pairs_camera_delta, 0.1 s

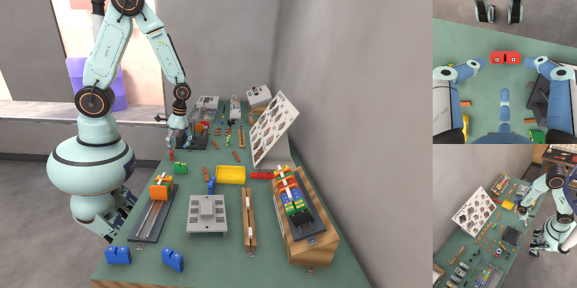R -190 1 984, -18 89 41, 39 -32 86, 69, tips 0 -42 147, 37 21 147, -37 21 147. Base. Camera 1328, 1 -90 -44

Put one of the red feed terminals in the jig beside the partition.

position x=+0 y=+23 z=+11 rotation rx=+0.1 ry=+0.1 rz=+0.0 grip=-8 thumb thumb_x=+0 thumb_y=+5 thumb_z=-1 index index_x=-6 index_y=-3 index_z=-1 middle middle_x=+6 middle_y=-3 middle_z=-1 | base forward=+0 left=+0 turn_left=+0.0
